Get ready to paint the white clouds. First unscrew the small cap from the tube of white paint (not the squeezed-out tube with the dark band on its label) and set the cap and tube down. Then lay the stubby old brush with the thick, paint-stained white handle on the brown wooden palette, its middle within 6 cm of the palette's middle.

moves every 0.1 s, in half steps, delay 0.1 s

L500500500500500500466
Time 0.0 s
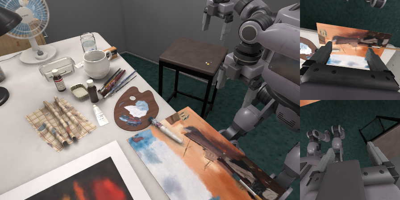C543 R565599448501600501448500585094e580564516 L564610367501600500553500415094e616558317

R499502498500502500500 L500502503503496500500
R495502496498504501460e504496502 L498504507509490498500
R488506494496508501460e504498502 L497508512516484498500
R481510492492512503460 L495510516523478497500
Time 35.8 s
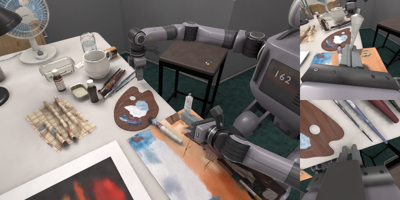C543 R484660452501600500468500595015e547614487 L529638374447525581584527547006e624630299

R491538512
R495526504
R498516501
R500512500500500500515
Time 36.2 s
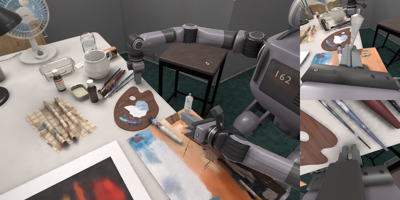C543 R483666454500600500468500595015e547616487 L529638374447524581584527547006e624630299

R500512500500500500500
hold
hold
R498510504
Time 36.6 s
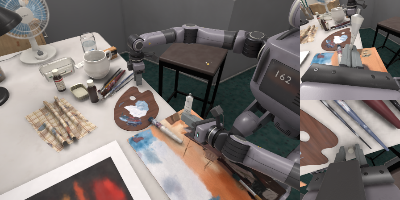C543 R483666453500600500468500595029e547616487 L529638374447524581584527547006e624631299

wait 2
R498502504 L498500501507496489500
R498490504 L498500501514492479500
R502468499498500501500 L500500500523490467500
R507448487494498502517 L500500500528488458500
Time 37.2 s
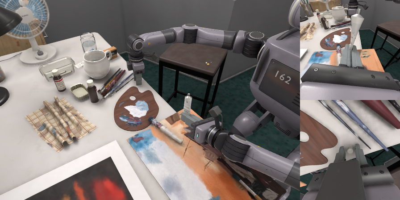C543 R483666454500600501468500595030e547616487 L529638374447525581584519550006e624630299

R512440470486496505500 L500500500532486453500
R519442455481494507500 L500498500533484454500
R525448440475492510500 L502500499533484454500
R531454426470490510500 L500500500532486453500
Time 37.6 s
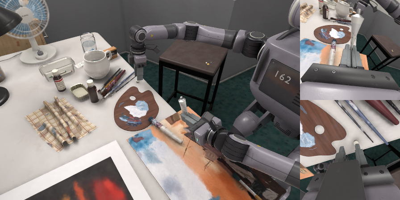C543 R485654448497600492466506594030e548613489 L529638374447524581579480558006e624627298

R534458420467490510500 L500498500532486453500e496478498
R534456420466488511500 L500500500531486456500
R536456422466488511500 L500500500527488464500
R536456422466490511500 L500500500519492473500
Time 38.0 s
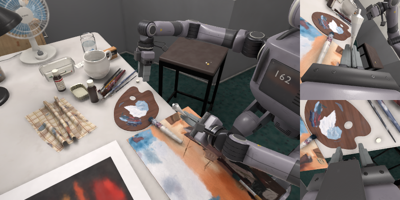C543 R492644432490595469457524587047e550613494 L529638374447525581559442556006e623623297

R534456420466490511500 L500500500511496484500
R534456423466490511500e507498512
R536454422467488513500e506498508
R536452422465488514500e504500505
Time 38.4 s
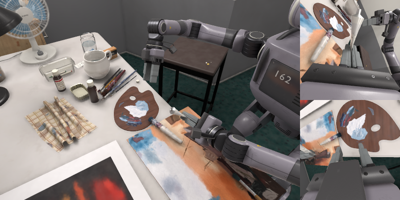C543 R499635415486583446448540576047e552613496 L529638374447524581548430552006e623622297

R536454422466490511500
R536454422466490511500
R537454423466488511500
R535458425469490512500
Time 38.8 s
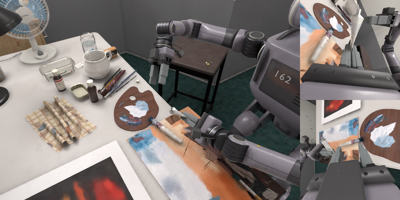C543 R506625398483566426439552560047e552614496 L529638374447524581549430553006e623623297

R535472425473492511500
R535488425481494507500
R530506431488496504500
R526516442494498502500
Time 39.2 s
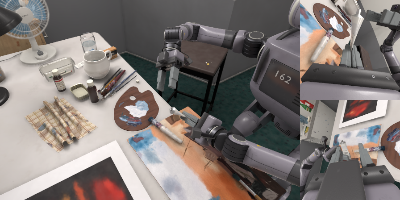C543 R514619382484549414432557545047e550616492 L529638374447524581549430553006e623623297

R517518459
R510514474
R506508488e498494497
Re500496500
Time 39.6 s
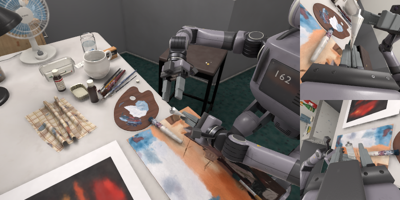C543 R518622372485546413431558543047e547617487 L529638374447524581549430553006e623623297

hold
hold
R499502496
R498504491500498500495
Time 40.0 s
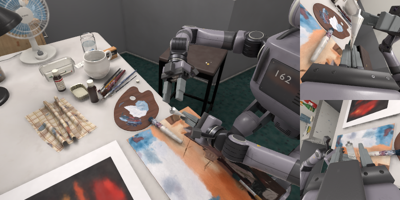C543 R518623372485546413431558543047e547617487 L529638374447524581549430553006e623622297

R498508481
R499510476498498501500
R498512471498498501500
R496512472498498501500
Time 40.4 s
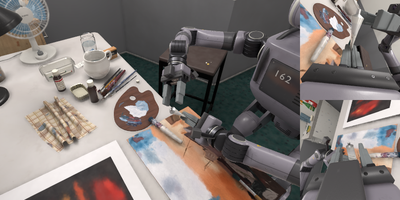C543 R518624369486546412430558542047e545618484 L529638374447524581549430553006e623622297

R498510478500498500495
R499506488
R501502494500500500497
hold
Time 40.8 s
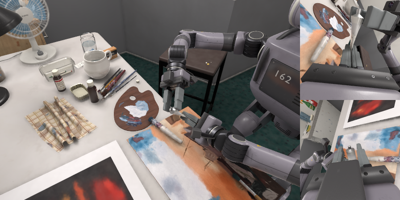C543 R517626364487546412429558541034e544619480 L529638374447524581549430553006e623622297

R500500500
R500500500500500500495
hold
R500500500500500500495
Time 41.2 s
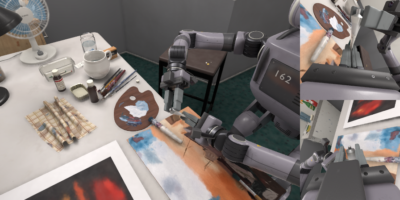C543 R517626364487546412429558541029e544619480 L529638374447524581549430553006e623622297

hold
R500500500500500500495
hold
R500500500500500500495
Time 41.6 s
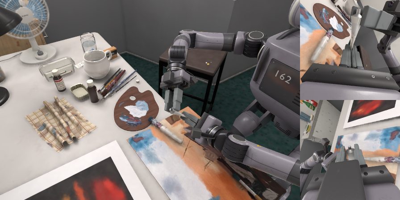C543 R517626364487546412429558541024e544619480 L529638374447524581549430553006e623622297

hold
hold
L500500500500500500519
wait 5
L504498495
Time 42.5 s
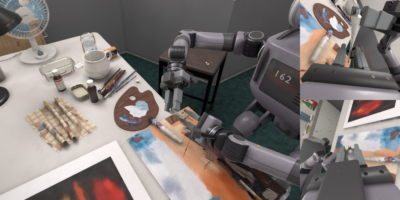C543 R517626364487546412429558541024e544619480 L529638374447524581549430553025e623622297

L509496488
R496500505 L516492475
R491502512 L526488462
R483506521500502500500 L540482451500500500540
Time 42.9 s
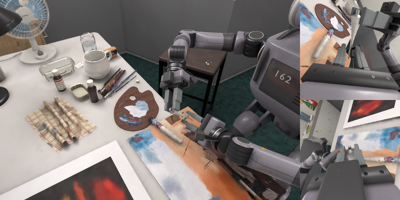C543 R517626365487546412429558541024e544619480 L532637370447524581549430553025e625622295

R474508528500506497500 L551476445500500500540
R462506532499514493500 L560468446500500500540
R453504534500522490500 L565464453500500500540
R449502532499528488500 L568462457500500500540
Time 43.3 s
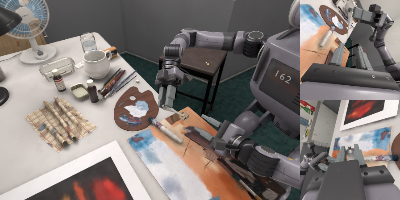C543 R511628371482546413434560545024e545620484 L543632359447524581548430553051e636619285

R446500529500532487500 L571462461500500500529e567470463
R444500526502532486500e500486503 L572460462
R444500526501534484500 L573460461
R447500526499534486500 L569462462
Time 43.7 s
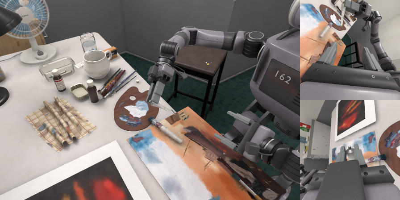C543 R498628378466549420455566560024e546617486 L560622349446524581548430553094e655613275

R447500526499534486500 L562466465
R447502526501532484500 L548474473
R447502526501534484500 L532482483
R448500528502534486500 L517490492
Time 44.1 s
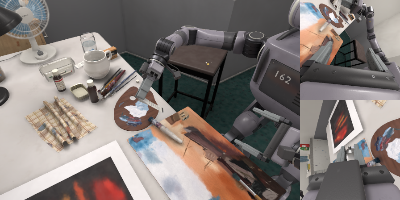C543 R488628382454553429475569568024e545616485 L569617343446524581548430553093e665611273

R448500528502534486500 L508496497
R450502526501532484500
R450502526499534486500
R448502528499534486500
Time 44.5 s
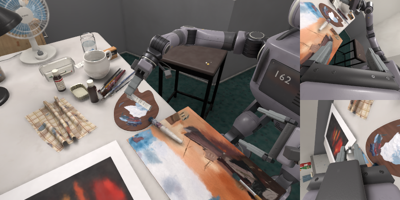C543 R477629388444559442500570571024e544615481 L571616342446524581548430553093e668611272

R451502528502534486500
R452506527502532486500
R455512527499532486500
R458522527499534486500
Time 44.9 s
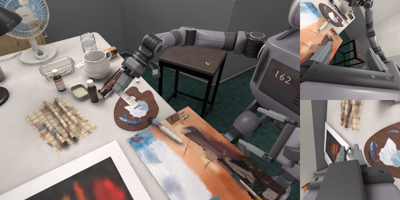C543 R466630394438566457525568569024e542613475 L571616342446524581548430553093e667611272

R463530524501534484500
R467538523502534486500
R468542524502534486500
R467542523501534484500
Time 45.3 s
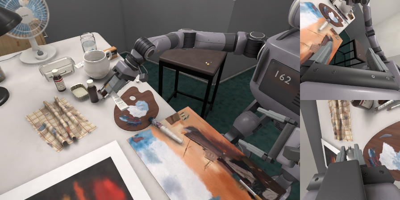C543 R458638400437573475551564558024e540613467 L571616342446524581548430553093e667611272

R469542522501534484500
R470542520499534486500
R472544522499532486500
R472546522500530487500
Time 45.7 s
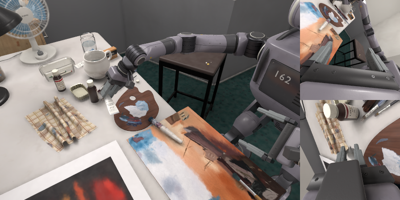C543 R451647405441580490570557543024e538613457 L571616342446524581548430553093e667611272

R473548521501526489500
R477550516502518493500
R480550513500510497500
R485544509
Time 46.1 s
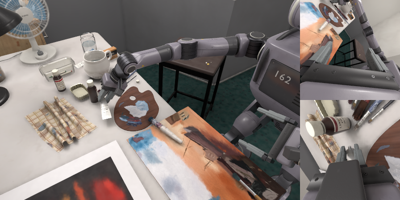C543 R447656408445584498578552533024e538614448 L571616342446524581548430553093e667611272

R491534505
R497522500500500500500
R498512501
R500506500500500500510
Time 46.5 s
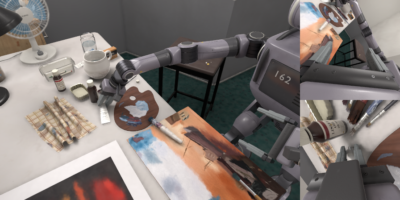C543 R445663409445584499579552532024e539617445 L571616342446524581548430553093e667611272

hold
hold
hold
hold
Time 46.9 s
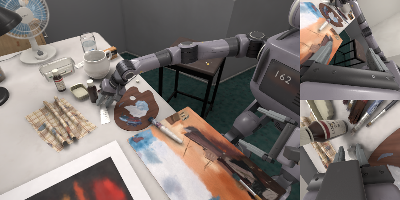C543 R445662409445583498578553532033e539617445 L571616342446524581548430553093e667611272

hold
hold
hold
R504500502
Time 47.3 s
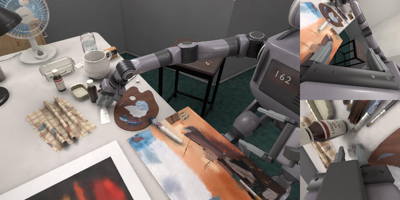C543 R445662409444583498578553532033e539617445 L571616342446524581548430553093e667611272

R511492501
R524476499500500497500
R536462495502498496512
R553460484501494492500
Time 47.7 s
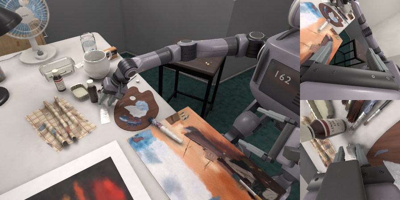C543 R448659409446584498579552533034e538617449 L571616342447524581548430553093e667611272

R566466471503490488500
R578476457505488484500
R588484447506486478500
R591488445506484475500
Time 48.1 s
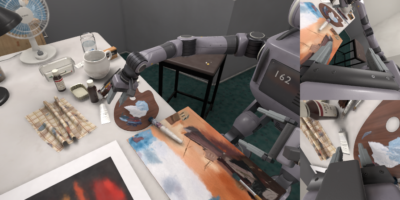C543 R463653402454589497581543540046e538614455 L571616342447524581548430553093e667611272

R592490442506482475500
R593492441506482475500
R593492441504482476500
R593490441504482476500
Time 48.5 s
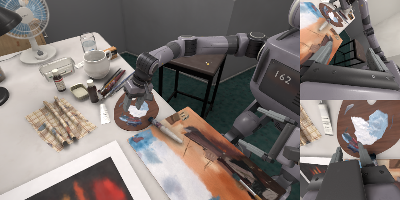C543 R485650388472596496581525552046e538612450 L571616342447524581548430553093e667611272

R590488443507482477500
R593488443507482477500
R591490445506484475500
R580492450506486478500
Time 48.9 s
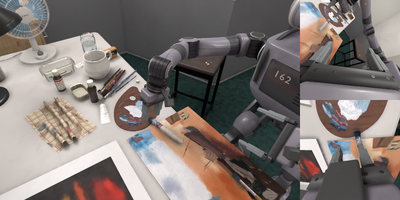C543 R501648378487599498578512562046e539611443 L571616342447524581548430553093e667611272

R568492457504486482500
R551494471503490488500e506488475
R531496481501494492500e503480485
R514498492
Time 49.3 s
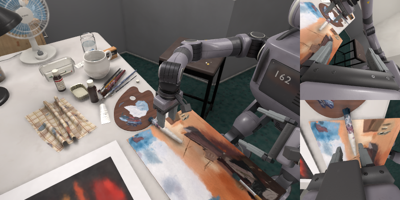C543 R514647370499600500573501568046e540610436 L571616342446524581548430553093e667611272

hold
hold
hold
R495508504
R492518509
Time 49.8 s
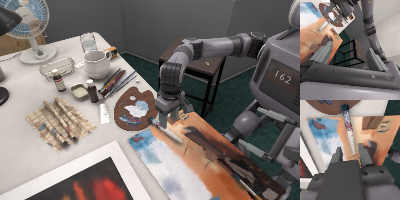C543 R515646369500600500572500569046e540608435 L571616342446524581548430553093e667611272

R486534518500498500500
R483546523
R483552523
R486550518
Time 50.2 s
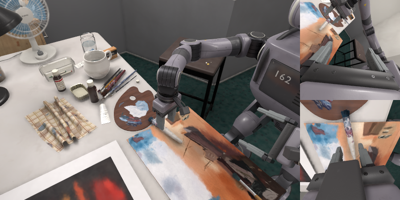C543 R513653372500600500572500570046e540611439 L571616342446524581548430553093e667611272

R492544509500498500500
R495538504500498500493
R498526501
R500516500
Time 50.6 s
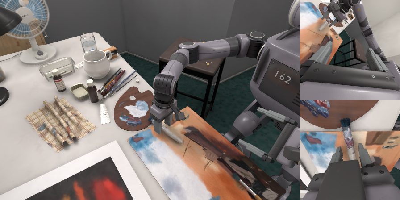C543 R511662375500600500571500570046e539616441 L571616342446524581548430553093e667611272

hold
R500502500
R500500500500500500493
hold
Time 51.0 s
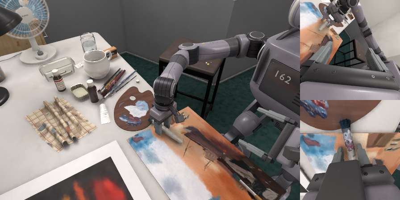C543 R511664375500600500571500570032e539617442 L571616342446524581548430553093e667611272

R500500500500500500493
R500500500
R500500500500500500493
hold
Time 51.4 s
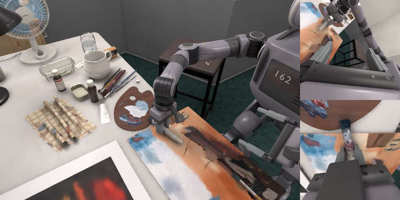C543 R511664375500600500571500570022e539617442 L571616342446524581548430553093e667611272

R500500500500500500493
hold
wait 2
R498492501
R496482505
